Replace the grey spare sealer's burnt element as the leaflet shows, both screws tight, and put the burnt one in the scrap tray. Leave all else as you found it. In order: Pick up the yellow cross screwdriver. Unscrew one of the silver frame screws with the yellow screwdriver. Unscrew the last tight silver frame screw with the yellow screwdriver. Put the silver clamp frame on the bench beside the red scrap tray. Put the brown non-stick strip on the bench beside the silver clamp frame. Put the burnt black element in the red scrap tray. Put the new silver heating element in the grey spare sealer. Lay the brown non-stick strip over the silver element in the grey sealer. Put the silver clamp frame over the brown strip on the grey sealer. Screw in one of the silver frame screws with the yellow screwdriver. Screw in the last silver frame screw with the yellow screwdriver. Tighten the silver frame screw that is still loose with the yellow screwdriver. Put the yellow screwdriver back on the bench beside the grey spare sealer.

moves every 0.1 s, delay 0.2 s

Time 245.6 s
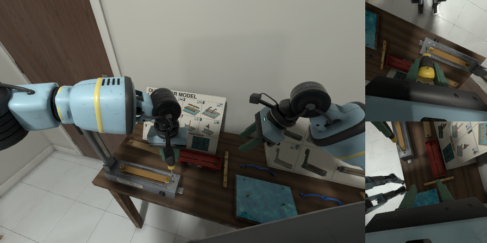C541 R553594331456588516532499595050e629580277 L493606324501600499402501519033e422535296 E490541

L500505500502513501500
L500505501501508501500
hold
L499505501501504500500
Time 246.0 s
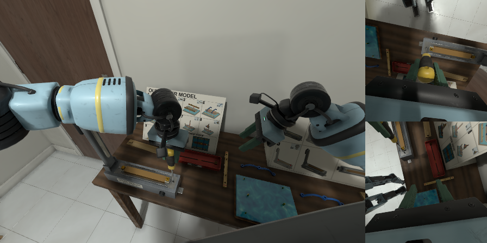C541 R553594331456588516532499595050e629580277 L493606324500600499406500533033e422535296 E490541

hold
R498499501500499501500
R491492506500496503500 L499503501501501501500
R484484512500493505500 L499501501501498501500
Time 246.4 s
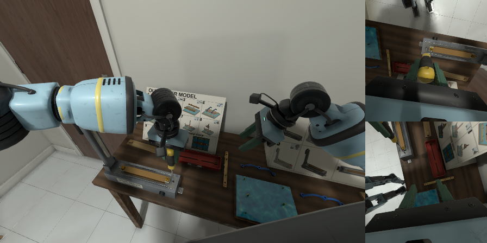C541 R553594331455588515532500595050e628581277 L493606324501600499406501533033e422535296 E490541

R480480514500492507500 L499494501501497500500
R479479513500491507500 L498486501501497500500
R479479512501491507500 L498475502
R480480513501492507500 L497472503500496500500
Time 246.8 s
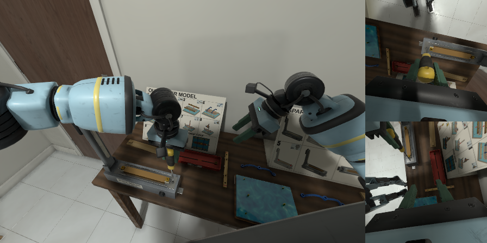C541 R545586336446584509520502598050e621582286 L493603324500600500405500530033e422533295 E490541

R481480513500492507500 L496477505497483498500
R480480513500491507500 L496483506494468496500
R479481513501491507500 L496488506493460495500
R478481513501491507500e475499519 L495488507493456494500e488494496
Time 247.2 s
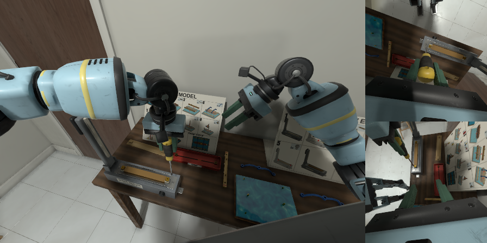C541 R536577342436577502507503600050e612581295 L491593326504600497400504504033e420529294 E490541

R477483511500491508500 L495488508493454493500e486493495
R474485510500490509500 L494489510492453494500e486495494
R473489509501490508500 L493491511492454494500e486496494
R471495507501492507500 L492492513493454493500
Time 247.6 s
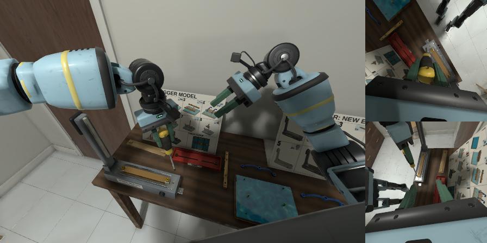C541 R526569347428569493492502600050e601580303 L489588329517598493421509440033e414527292 E490541

R470503505500495504500 L492495514493456492500
R471507503 L492495514493460490500
R473512500 L493497514493470483500
R475516498 L494499514496481475500
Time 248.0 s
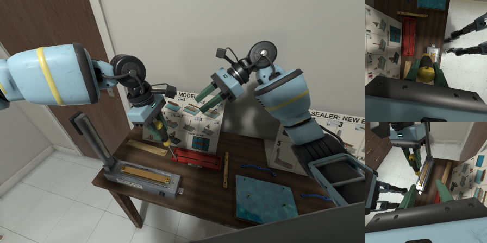C541 R513569350425564487483500599050e591580307 L486585335532595499476507403033e406526288 E490541

R476518497 L494498515498486471500
R476519496 L494498515498488470500e469537484
R477520496 L493500516498487470500
R480518497 L493500516499488473500
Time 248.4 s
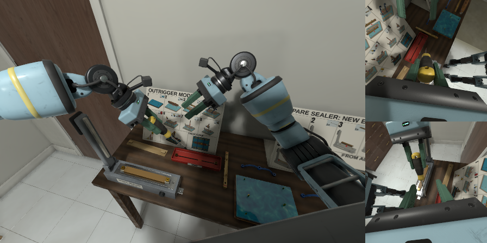C541 R502577349425564487483500599050e586584307 L484585341567574506503504400033e392540283 E490541

R487513497 L494502510499492483500
R496504499
hold
hold
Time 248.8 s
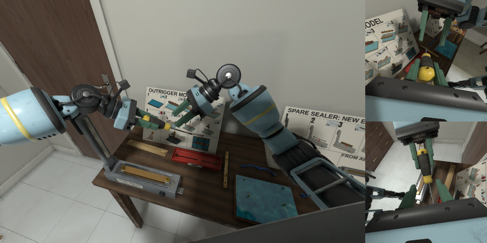C541 R496582348425565487483500599050e583587307 L481585346583554514516500401033e386551279 E490541

hold
hold
R499500500
hold
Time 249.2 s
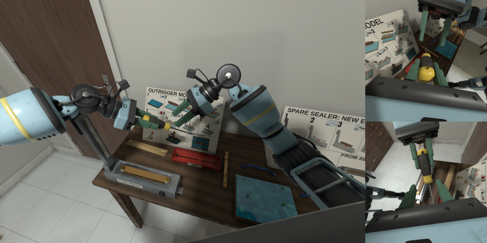C541 R497582348425564487484500599050e583587307 L482585346583555514516500401033e386551279 E490541

hold
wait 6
R492506500
R485512500500501500496
R483514499 L499501500
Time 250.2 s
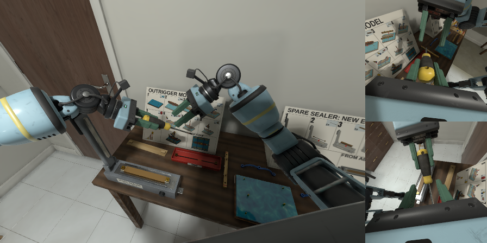C541 R495583348425564487484500599050e582587307 L482585346583555513516500401033e386551279 E490541

R485512499500500500493
R486511499
R488510498
R493507498
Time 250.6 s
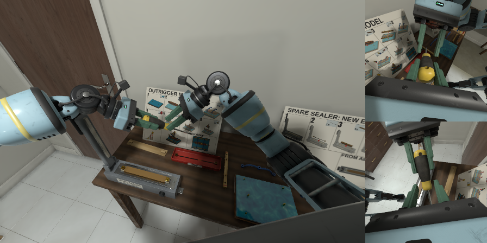C541 R488588348425564488484500599040e578589306 L481585346583555513516500401033e386552279 E490541

Re496504498
hold
R500499500500500500489
hold
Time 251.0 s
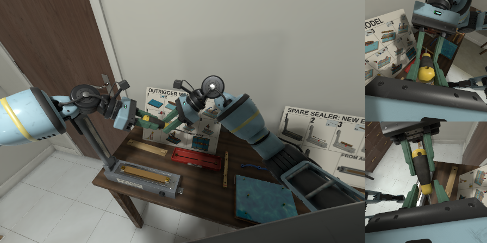C541 R486590347425564488484500599040e576591306 L481585346583555513516500401033e386552279 E490541

R500500500
hold
R500500500500500500471
hold
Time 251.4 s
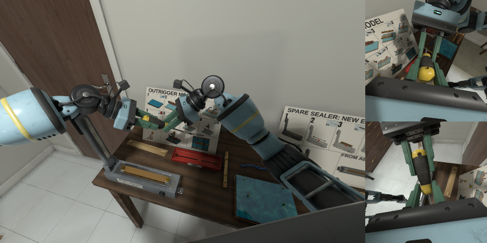C541 R486590347425564488484500599029e576590306 L481585346583555513516500401033e386552279 E490541

hold
hold
L500500500500500500517
hold
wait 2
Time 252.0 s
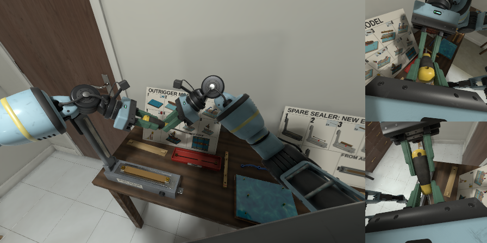C541 R486590347425564488484500599027e576590306 L481585346583555513516500401046e386552279 E490541

L490493498500500500503
L473482495
L461474493
L457472492
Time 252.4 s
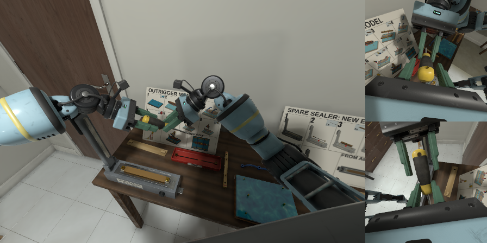C541 R486590347425564487484500599027e576590306 L478583345583555513516500401053e383550276 E490541

L459481486500498501500
L461498476498494505500e473489466
L462509469496491507505e472488460
L463512467496491507500
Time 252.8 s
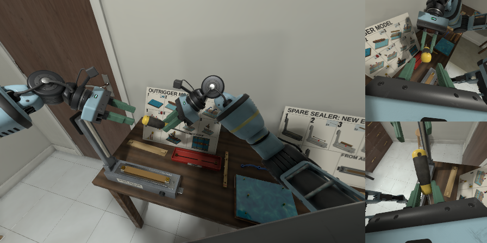C541 R486590347425564488484500599027e576591306 L460574340581556516519500402053e372546264 E490541

L462513466496491507500
L462513467495490508497
L462513467495490508500
L463512467496491508500
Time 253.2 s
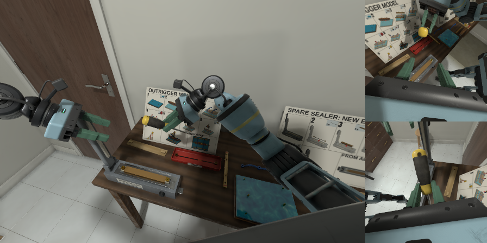C541 R486590347425564488484500599027e576590306 L443579326572566524533497406058e362544244 E490541

L462513466496491508500
L462513467496491507500
L461512467495490507500
L462512467495491508500
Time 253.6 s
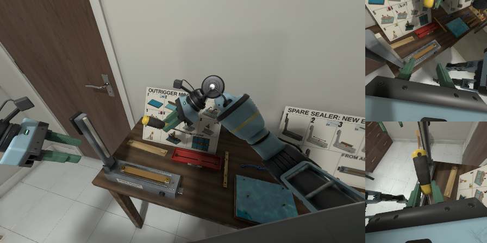C541 R486590347425564488484500599027e576590306 L426585312559575529548497412055e357545224 E490541

L461512466496491508500
L462513466496490508500
L462512466495490508500
L462512466495491508500e508507459
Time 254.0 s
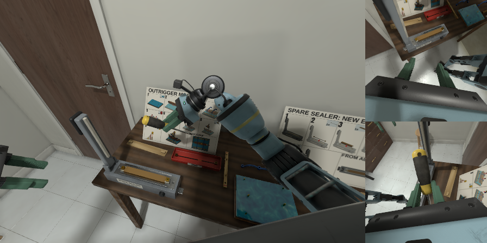C541 R486590347425564488484500599027e576591306 L406591295544583533562498422055e357547204 E490541

L471509475497493506500e508507470
L486504489
hold
L500500501
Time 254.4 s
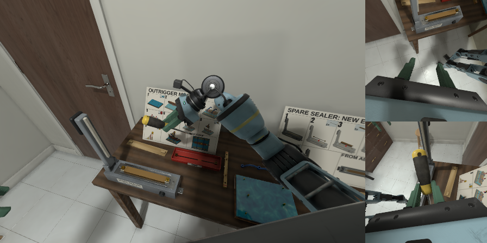C541 R486590347425564488484500599027e576591306 L395594285534588533570500428055e360549191 E490541

hold
hold
hold
L501499500
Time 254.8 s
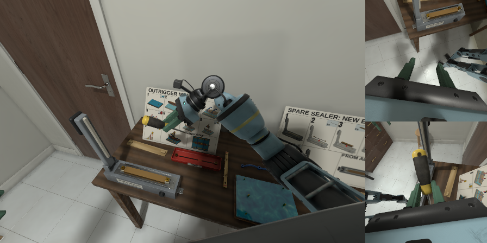C541 R486590347425565488484500599027e576590306 L394594285534588533570500428055e360549191 E490541

hold
hold
R500499499
hold
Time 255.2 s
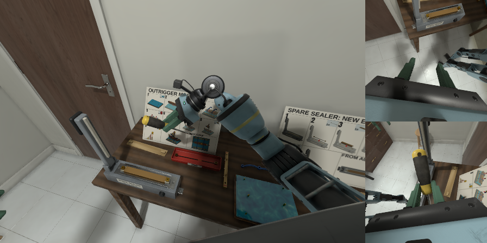C541 R486590347425565488484500599027e576590306 L394594285534588533570500428055e360549191 E490541

R499503500500501499500
R490520503500505494500
R481537506500509489500
R476545507500511486500
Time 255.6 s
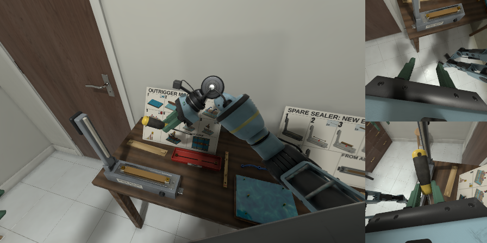C541 R485593347427567490487501599027e575591306 L394594285534588533570500428055e360549191 E490541

R476546507500512486500
R477546507500512486500
R478546507500513485500
R479546507500513484500
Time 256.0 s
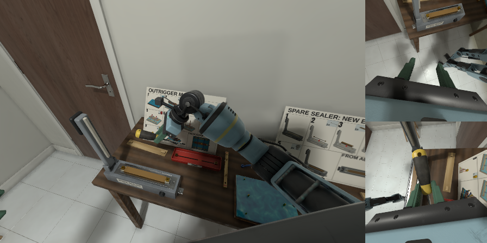C541 R475614350441581500504503600027e565592306 L394594285534588533570500428055e360549191 E490541

R480546506500513484500e462499496
R483543505501510488500e466502493
R487540503501506493500
R493540502
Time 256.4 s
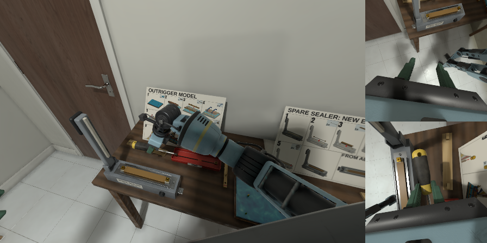C541 R466633353461592508522501598027e550591305 L394594285534588533570500428055e360549191 E490541

R497538501
R499534500
R500530500
R500521500
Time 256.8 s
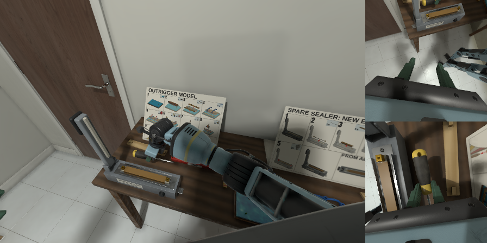C541 R464650354464593509524500597026e545594301 L394594285534588533570500428055e360549191 E490541

R500513500
R500510500
R500510500
R500506500
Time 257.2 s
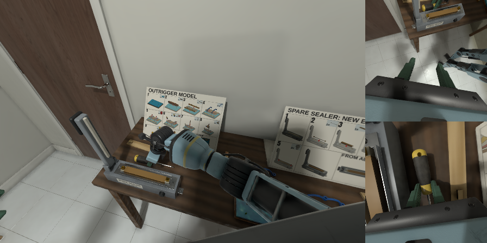C541 R464657354464593509524500597026e543596300 L394594285534588533570500428055e360549191 E490541

hold
hold
R501503500500500500514
R501503500500500500505
hold
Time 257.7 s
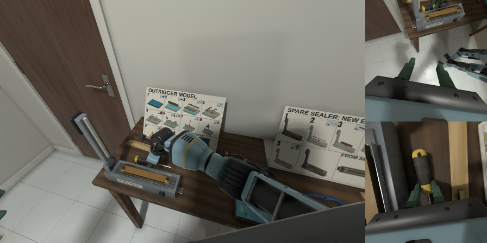C541 R464658354464593509524500597026e542596300 L394594285534588533570500428055e360549191 E490541

hold
R500500501500500500511
hold
hold
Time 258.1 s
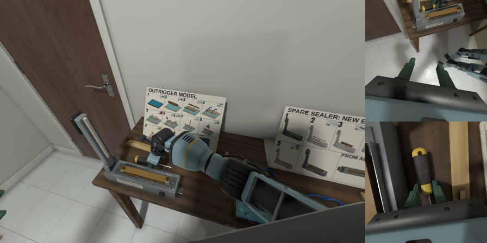C541 R464659354464593509524500597032e542596300 L394594285534588533570500428055e360549191 E490541

hold
R499498499
R499489500
R500479500
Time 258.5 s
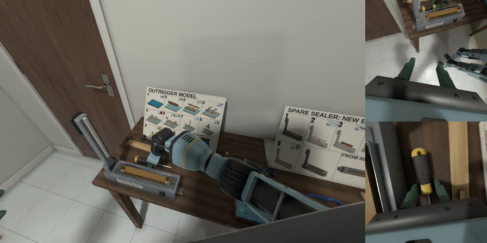C541 R464659354464593509524500597043e542596300 L394594285534588533570500428055e360549191 E490541

R501474500
R501475500
R500474500
R501473500
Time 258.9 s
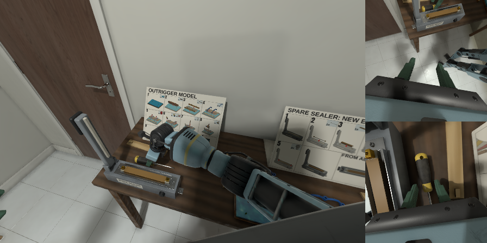C541 R464650354464593509524500597043e546594302 L394594285534588533570500428055e360549191 E490541

R504472499e506496504
R507469498
R512463497
R516456496
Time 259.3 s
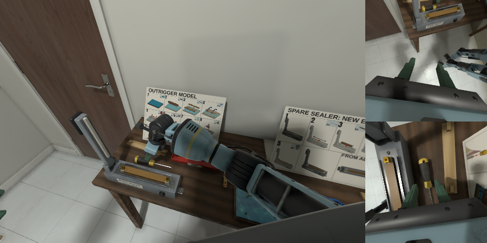C541 R465638353463593509524500597043e549592304 L394594285534588533570500428055e360549191 E490541

R519452496
R518456496
R511472497
hold
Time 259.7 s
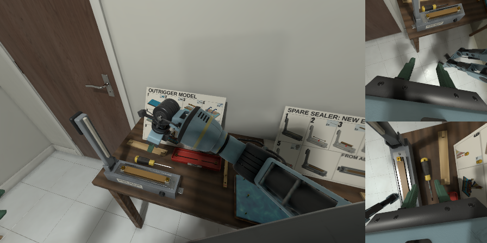C541 R472618352463593510524500597043e557587309 L394594285534588533570500428055e360549191 E490541

R500500500
hold
hold
hold
